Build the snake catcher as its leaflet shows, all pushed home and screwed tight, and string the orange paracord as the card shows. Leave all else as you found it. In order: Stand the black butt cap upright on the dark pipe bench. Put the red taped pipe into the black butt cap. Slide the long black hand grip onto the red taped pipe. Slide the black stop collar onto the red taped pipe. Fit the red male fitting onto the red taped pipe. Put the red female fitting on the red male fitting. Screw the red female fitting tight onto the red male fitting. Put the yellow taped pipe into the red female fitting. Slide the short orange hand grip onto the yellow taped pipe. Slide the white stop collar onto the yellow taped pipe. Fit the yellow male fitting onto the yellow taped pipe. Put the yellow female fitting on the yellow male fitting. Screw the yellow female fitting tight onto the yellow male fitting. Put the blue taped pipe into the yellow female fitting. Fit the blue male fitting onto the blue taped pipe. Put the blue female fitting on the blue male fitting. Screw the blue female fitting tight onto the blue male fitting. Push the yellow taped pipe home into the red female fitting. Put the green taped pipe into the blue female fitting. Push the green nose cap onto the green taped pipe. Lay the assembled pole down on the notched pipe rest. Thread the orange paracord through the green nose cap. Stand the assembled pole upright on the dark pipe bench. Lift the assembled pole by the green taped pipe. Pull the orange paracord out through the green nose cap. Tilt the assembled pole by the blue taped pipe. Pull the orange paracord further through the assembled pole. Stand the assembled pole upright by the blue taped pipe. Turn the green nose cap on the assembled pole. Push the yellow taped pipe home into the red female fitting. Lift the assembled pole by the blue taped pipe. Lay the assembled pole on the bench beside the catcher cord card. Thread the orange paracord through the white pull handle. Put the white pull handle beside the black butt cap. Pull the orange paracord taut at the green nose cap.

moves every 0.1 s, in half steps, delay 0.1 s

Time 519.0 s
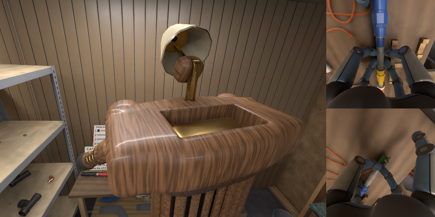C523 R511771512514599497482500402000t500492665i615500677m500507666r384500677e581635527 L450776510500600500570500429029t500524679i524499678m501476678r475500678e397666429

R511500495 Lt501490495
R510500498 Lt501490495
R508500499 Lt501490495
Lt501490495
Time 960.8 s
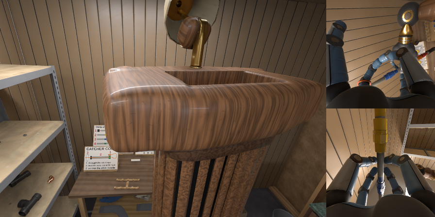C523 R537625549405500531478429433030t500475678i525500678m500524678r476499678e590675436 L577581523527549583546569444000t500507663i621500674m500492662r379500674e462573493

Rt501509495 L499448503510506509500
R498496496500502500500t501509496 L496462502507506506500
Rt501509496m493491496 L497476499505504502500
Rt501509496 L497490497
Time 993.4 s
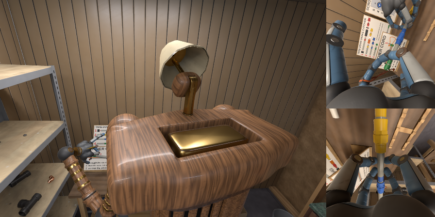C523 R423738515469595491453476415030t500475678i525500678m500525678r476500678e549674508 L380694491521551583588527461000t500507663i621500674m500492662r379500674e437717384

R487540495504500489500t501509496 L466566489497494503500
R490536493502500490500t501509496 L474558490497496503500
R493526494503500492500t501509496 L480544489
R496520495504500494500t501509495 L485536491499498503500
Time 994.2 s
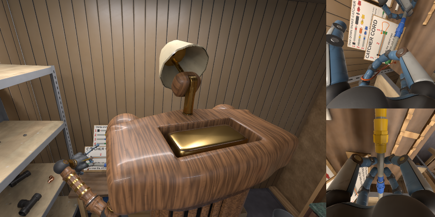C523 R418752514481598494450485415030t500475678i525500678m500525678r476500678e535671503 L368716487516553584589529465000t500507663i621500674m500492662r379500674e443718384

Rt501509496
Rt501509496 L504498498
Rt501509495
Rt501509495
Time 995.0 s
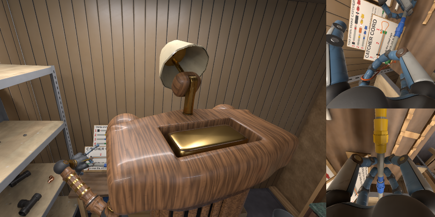C523 R419752514480598495450485415030t500476678i525500678m500525678r476500678e536671503 L368716487516553583589529465000t500507663i621500674m500492662r379500674e443718384

R500504500t501509495 L498508496
R500508496501500497500t501509495 L498510496
R500510496t501509495 L498512495
R499512498501500497500t501509496 L497514493
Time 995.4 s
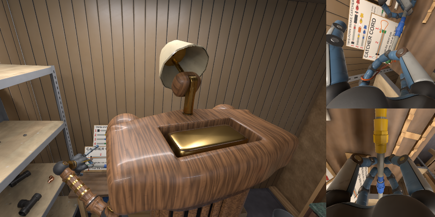C523 R418755514483598495450487415030t500475678i525500678m500525678r476500678e533671501 L367719487516553583589529465000t500507663i621500674m500492662r379500674e443718383

R499514498502500495500t501509496 L497518493
R498516496502500495500t501508496 L497520493
R498518496502500495500t501509496 L497518493
R498516496502500495500t501509496 L497518493
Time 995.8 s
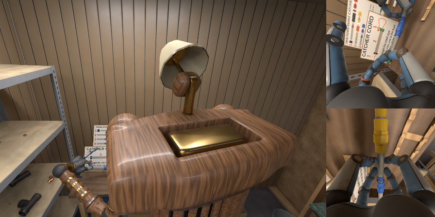C523 R417759514486599496449489414030t500475678i525500678m500525678r476500678e529670500 L366723486516553583589529465000t500507663i621500674m500492662r379500674e444718383

R499516498502500495500t501509496 L497518493
R499516498t501509495 L497518493
R499516498503502497500t501509495 L498518495
R501514497503500497500t501509495 L498516495
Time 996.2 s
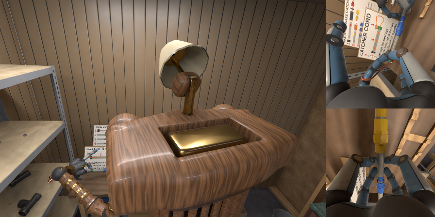C523 R416763513490599496449492414030t500475678i525500678m500525678r476500678e524669496 L365727485516553583589529465000t500507663i621500674m500492662r379500674e445719383

R501510497501500497500t501509496 L498512495
R501506497501500497500t501508496 L500510496
R501504497501500497500t501509496 L503508497
R502502499t501509495 L503504497
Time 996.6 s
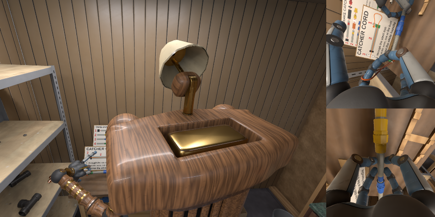C523 R416767513493600497449494414030t500475678i525500678m500525678r476500678e520669494 L364731484516553583589529465000t500507663i621500674m500492662r379500674e445719383

Rt501509495
R504498498t501509495 L502498499
Rt501509496
R504496498t501508496
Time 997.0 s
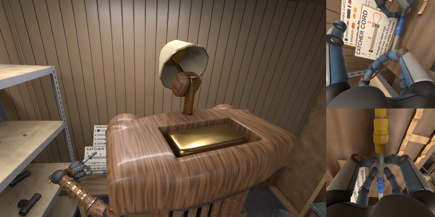C523 R416767513493600497449494414030t500476678i525500678m500525678r476500678e519669493 L363732484516553583589529465000t500507663i621500674m500492662r379500674e445719383

Rt501508496
Rt501509496
Rt501509496
Rt501509496
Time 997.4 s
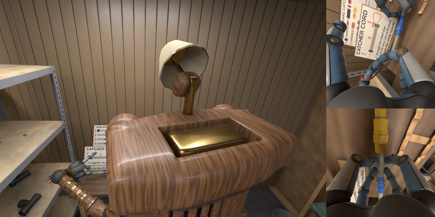C523 R416767513493600497449494414030t500475678i525500678m500525678r476500678e519669493 L363732484516553583589529465000t500507663i621500674m500492662r379500674e445719383

Rt501509496
R504498498t501509496 L504500498
R504502498t501509496 L504506498
R501504497501500497500t501509496 L502514499
R501506497t501509496 L502518499
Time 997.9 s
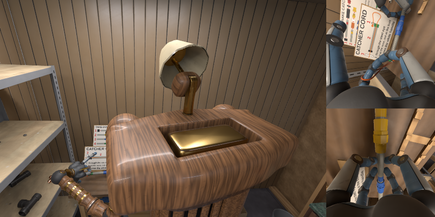C523 R416768513494600497449495414030t500475678i525500678m500525678r476500678e519669493 L363733484516553583589529465000t500507663i621500674m500492662r379500674e446719383

R502510499501500497500t501509495 L502524499
R504514498502500495500t501509495 L502528499
R501514497t501509495 L502528499
R501512497503500497500t501508496 L502526499
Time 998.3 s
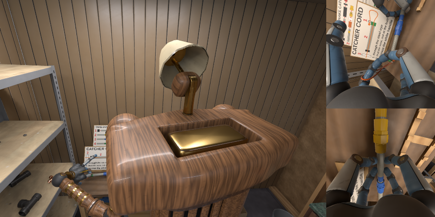C523 R415772513497600498449497414030t500476678i525500678m500525678r476500678e514668489 L363739484516553583589529465000t500507663i621500674m500492662r379500674e446719384

R504508498t501508496 L502522499
R503506497501500497500t501509496 L501516497
R504506498t501509496 L501510497
Rt501509496 L502506499
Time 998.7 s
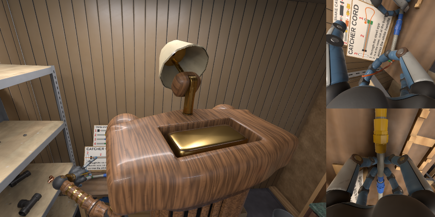C523 R415775513500600499449499414030t500475678i525500678m500525678r476500678e509666484 L363745484516553583589529465000t500507663i621500674m500492662r379500674e447719384

R504498498t501509496
R505498498502500499500t501509496 L504502498
R505498498t501509496 L504502498
R504498498t501509496 L504502498
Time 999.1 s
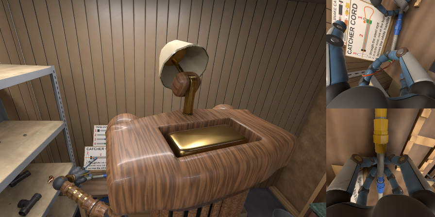C523 R415776513500600499448500414030t500476679i525500678m500525678r476500678e508666484 L363746484516553583589529465000t500507663i621500674m500492662r379500674e447719384

R504498498t501509495
Rt501509495
Rt501509495 L502498499
Rt501509496
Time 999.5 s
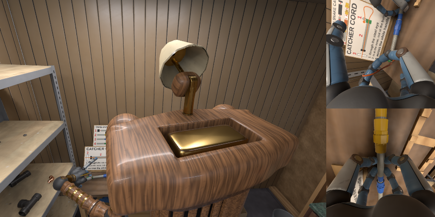C523 R415776513500600500449500414030t500476678i525500678m500525678r476500678e508666483 L363746484516553583589529465000t500507663i621500674m500492662r379500674e447719384

Rt501509496
Rt501509496
Rt501509496
Rt501509496
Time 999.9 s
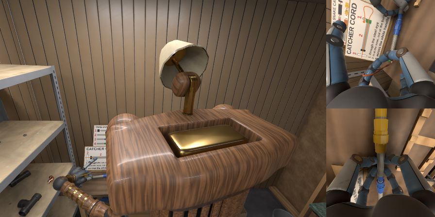C523 R415776513500600500448500414030t500476678i525500678m500525678r476500678e508666483 L363746484516553583589529465000t500507663i621500674m500492662r379500674e447719384

Rt501509495i489493495 L501496497
Rt501509495
Rt501509495
Rt501508496
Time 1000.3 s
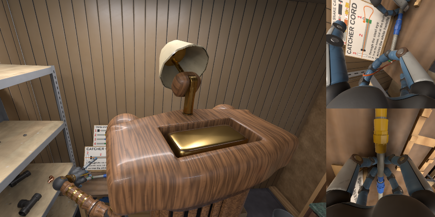C523 R415776513500600500449500414030t500476678i525501679m500525678r476500678e508666483 L363746484516553583589529465000t500507663i621500674m500492662r379500674e447719384

Rt501508496
Rt501508496
Rt501508496
R505498498t501507497i490496496m496491496r509504496
Rt501503498i496497498m497496498r504503498
Rt500499500i501500500m500501500r499500500
Rt500499500
Rt500498500i502499500m500502500r498500500
Rt500498500i502499500m499502500r498501500
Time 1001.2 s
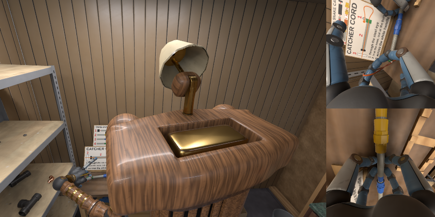C523 R415776513500600500449500414033t500474678i526502679m501527679r474499678e508666483 L363746484516553583589529465000t500507663i621500674m500492662r379500674e447719384

Rt500495500i505499500m499505500r495501500
Rt500491500i509499500m499508500r491501500
Ri507499500m500506500
Rt500496500
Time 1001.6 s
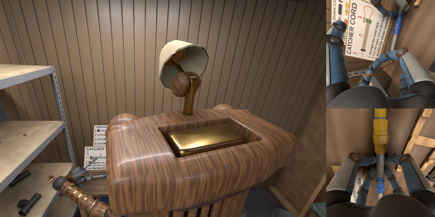C523 R415776513500600500448500414042t500469678i531501679m500531678r470500678e508666483 L363746484516553583589529465000t500507663i621500674m500492662r379500674e447719384

Rr498500500
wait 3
R504494498
R505484498 L504498494498500505500
R505470496 L503496488497500512500
